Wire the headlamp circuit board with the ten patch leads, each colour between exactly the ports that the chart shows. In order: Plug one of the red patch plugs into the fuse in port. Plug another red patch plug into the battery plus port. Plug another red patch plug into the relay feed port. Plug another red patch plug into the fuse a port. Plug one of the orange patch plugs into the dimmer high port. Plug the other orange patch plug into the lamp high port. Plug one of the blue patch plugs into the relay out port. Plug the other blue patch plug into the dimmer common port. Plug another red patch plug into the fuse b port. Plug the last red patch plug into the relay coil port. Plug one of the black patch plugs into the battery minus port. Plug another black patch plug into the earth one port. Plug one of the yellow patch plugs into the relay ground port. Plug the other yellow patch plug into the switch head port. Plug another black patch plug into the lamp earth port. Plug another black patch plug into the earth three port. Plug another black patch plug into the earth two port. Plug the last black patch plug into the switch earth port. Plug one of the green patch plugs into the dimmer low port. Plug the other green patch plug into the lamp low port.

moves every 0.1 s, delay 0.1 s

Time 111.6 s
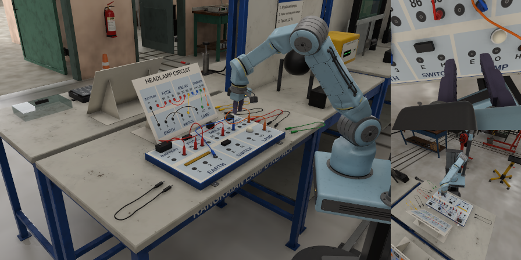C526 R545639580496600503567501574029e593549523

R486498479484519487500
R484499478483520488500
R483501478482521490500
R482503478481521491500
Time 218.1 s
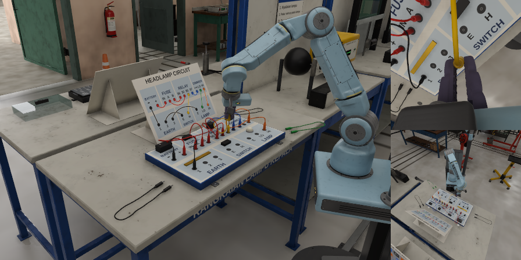C526 R536631549494596528598501518011e608543551

R520527523517480506500
R518535518511480505500e501500503
R514539512506482503500
R509538507503487501500
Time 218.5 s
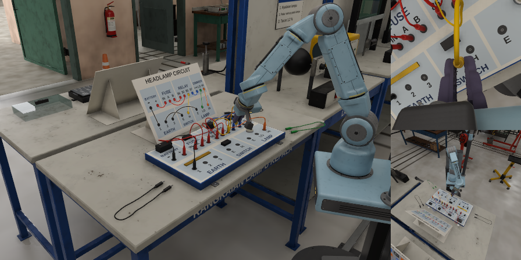C526 R544641559475584548589500546011e612540547

R505532502501493500500
R502524501
R501515500
R501506500
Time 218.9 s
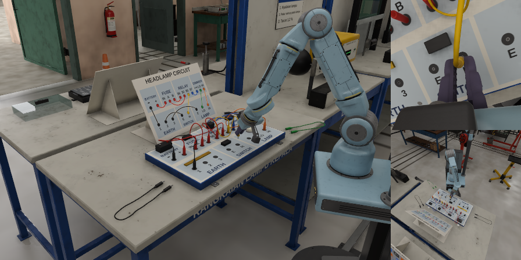C526 R546655561468582547582500557011e604545551

hold
hold
R500502500500500501500
R500505500501500502500
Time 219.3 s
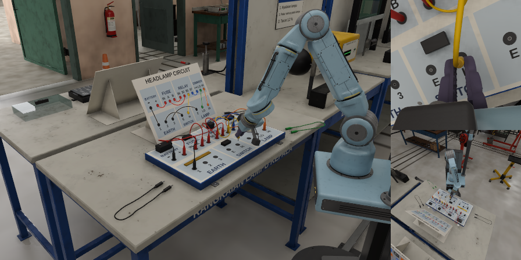C526 R546656561468583547582500557011e603546551

R500509500
R500512500
R500511500
R500508500
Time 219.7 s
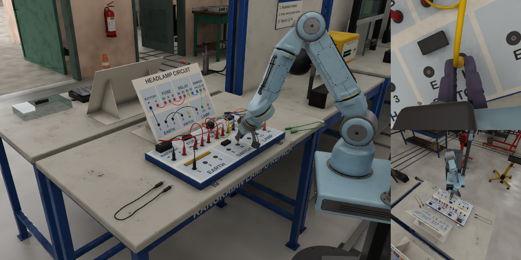C526 R546660561467582547582501557011e600548552

R500505500
hold
hold
hold
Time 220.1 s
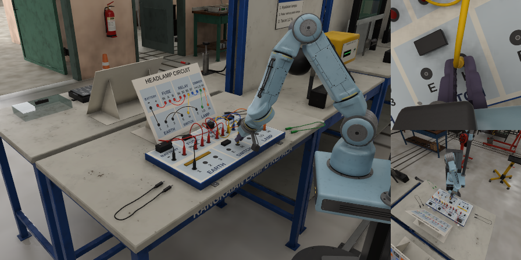C526 R546662561466581548582501557011e598549553

R501505500
R501509500
R501510500
R501511500
hold
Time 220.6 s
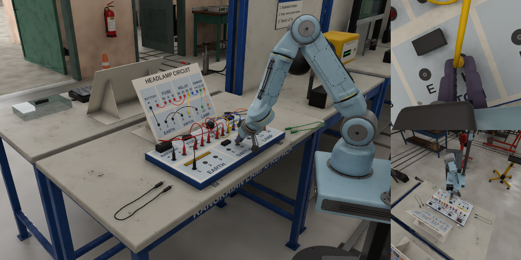C526 R546663561466581548582501557011e597550553

hold
R501503501
R501501501
R501500501
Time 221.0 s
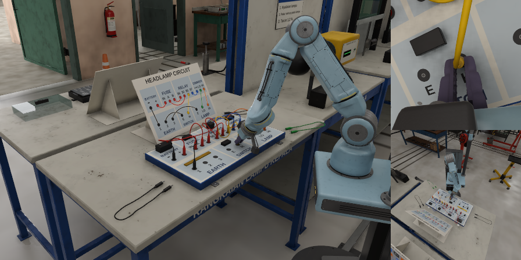C526 R546664561466581548582501557011e596551554

hold
hold
R501500500500501500510
R501500500500501500507
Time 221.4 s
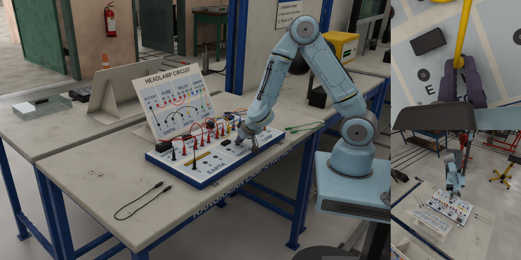C526 R546664561466581547582501557011e597551554

hold
hold
R500499500
R500497498
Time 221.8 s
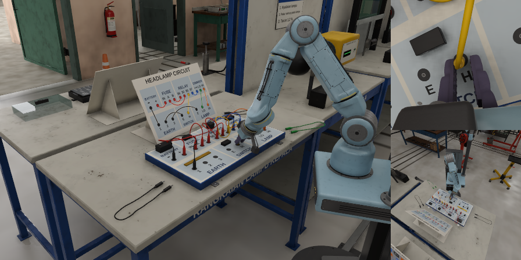C526 R546664561466581547583501556018e596551554

R502489495
R504477493
R506468494499501499500
R508464498497504498500
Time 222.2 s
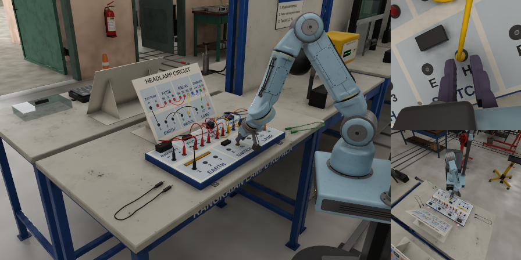C526 R547659559466581548583501556018e601547551

R509465502495506497500
R508467505493508496500
R507470510492510495500
R507471515490512495500
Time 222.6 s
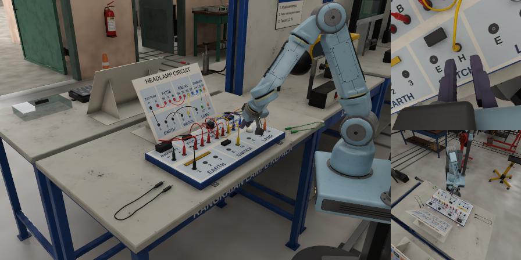C526 R551644559474586544587501549018e616538546

R508471521488515495505
R508472528486517495500
R507473535483519495500
R508476542481522496500
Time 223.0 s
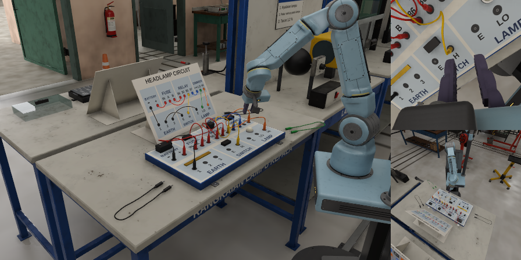C526 R555631568489594533596501528023e626535548

R506481546480523498500
R505486549479522499500e502512539
R504491550480522501500e501515543
R503495553480523503500e501518545
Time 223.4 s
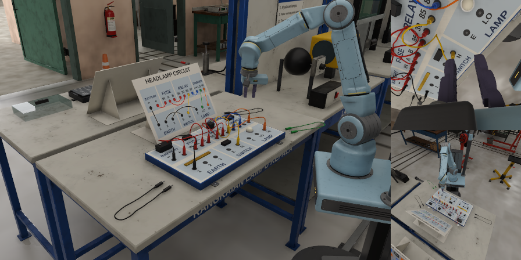C526 R558622586499600505600501495023e628538560

R501499552480522504500e501521545
R501503554481523506500e503525546
R500508554482523508500
R499511554482523510500
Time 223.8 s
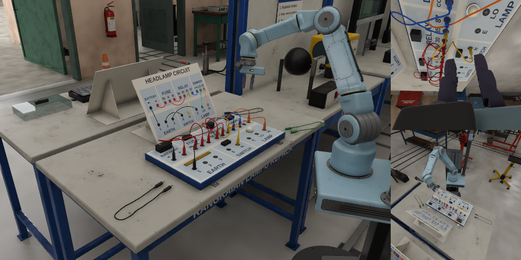C526 R558621609490597477592500461023e629547580

R498516554483522511500
R498521554484522512500
R497527553486523514500e515540542
R497534552487523515500e517543541
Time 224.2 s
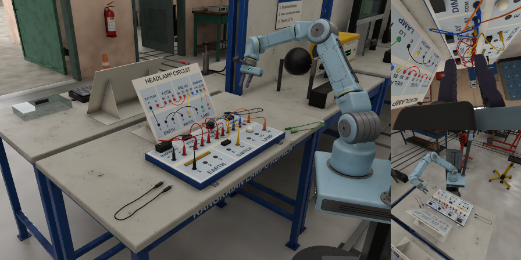C526 R557627633464584460574500432023e632562599

R497540547489521514500e516544536
R496547541491520514500
R497551531494516512500
R498551521497511508500
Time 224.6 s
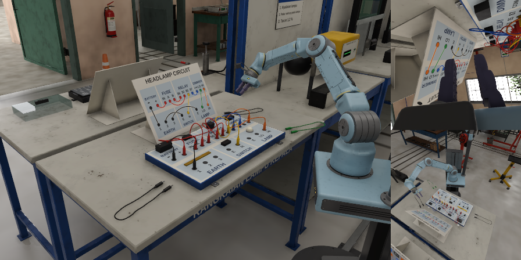C526 R556644654435566463548499413023e639582615

R498544512498506505500
R499535505
R500523500
R499510499
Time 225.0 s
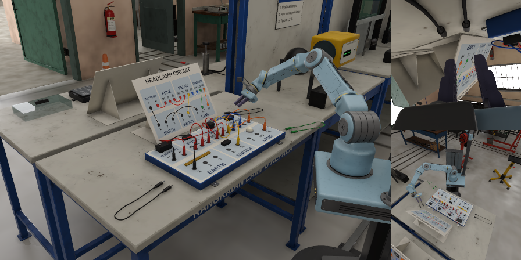C526 R555663661426559468539499408023e641596622

hold
hold
hold
R494502494500503500497
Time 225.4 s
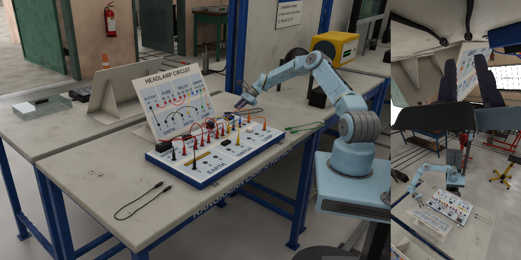C526 R555666660426559468539500408023e641598623

R487506489500505500500
R485508488500506500500
R486511489500506499500e499500500
R490512491500504499500
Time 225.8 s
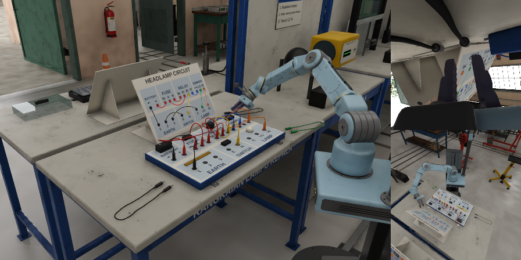C526 R550669656424559474532500405020e640596622

R493513495500503500500
R496511497
R499507499
R500504500
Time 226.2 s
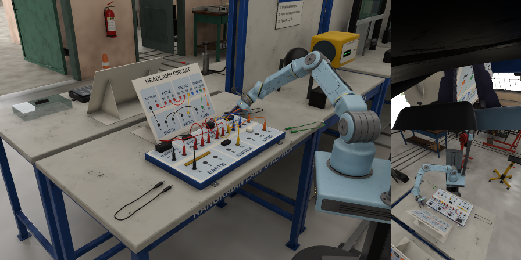C526 R547673654423559476529500404020e640599623

hold
hold
R500502501500500500480
hold
hold
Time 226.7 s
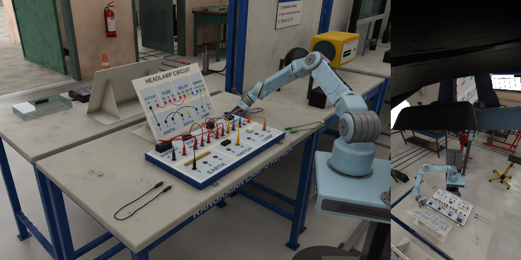C526 R547674654422559476529500404017e640599623

hold
hold
hold
hold
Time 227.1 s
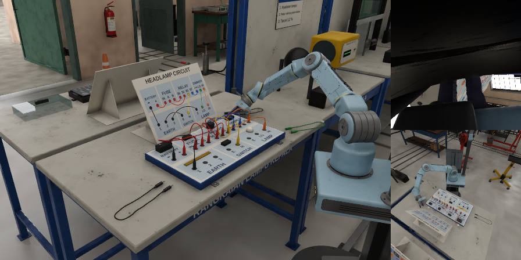C526 R547674654422558476529500404010e640599623

hold
R501492500
R502481499
R503464495501497498500
R504453493501494496500
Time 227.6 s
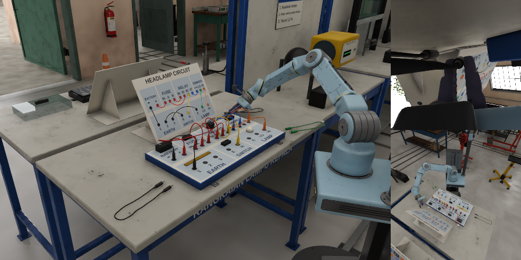C526 R548668654423559476529500404010e640596622

R502444492503490493500
R500442493504486491500
R498440492505483490500e479473479
R498442492506482489500e478481482
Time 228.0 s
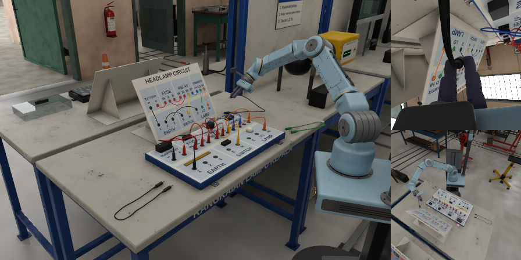C526 R549644650435568468545500411010e635580613

R499439491508481488500e476483482
R501440488509480488500e475486482
R506440486511479488500e476487481
R510441485512478489500
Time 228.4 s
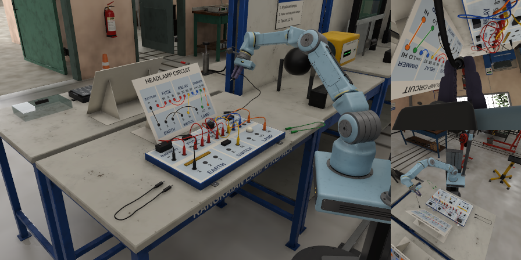C526 R549617646458582462568501427010e625572605

R516440483513478490500
R523441482513478490500
R531442481514477491500
R536446481515477493500
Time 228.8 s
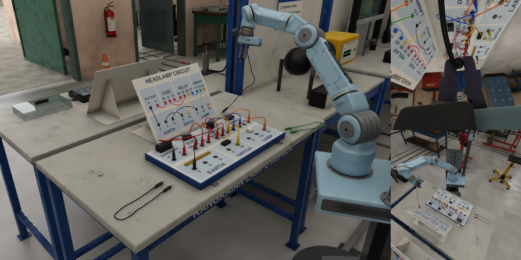C526 R558591638483594470588501452010e619564596

R542451481516478495500
R545456482516478496500
R548460482516479497500
R550461482515480498500
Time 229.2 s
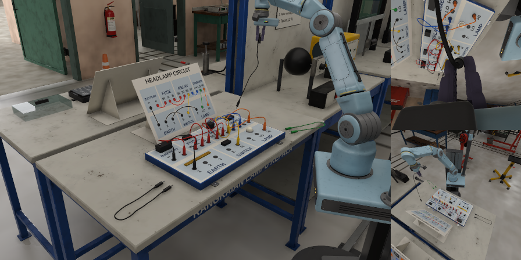C526 R576571630496599489599502484010e627549581

R551461481515481499500
R549463483514482500500
R547463484512484501500
R546462485511485502500
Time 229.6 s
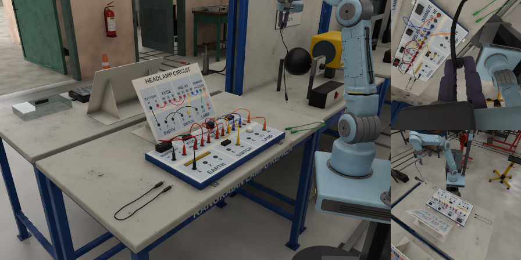C526 R598554622497599510599502513010e642535559

R541468486508489501500
R536475486505493501500
R529485488503496501500
R525492488
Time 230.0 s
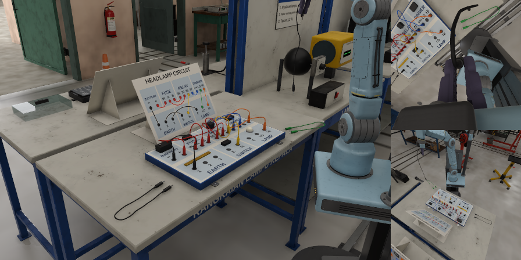C526 R615542616492598520596502528010e648531543

R519497490
R515499492
R512500494
R507500496
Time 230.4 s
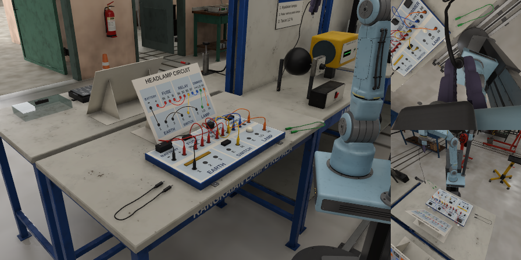C526 R623540612492598520596502528010e649530535

R504500499
hold
hold
hold
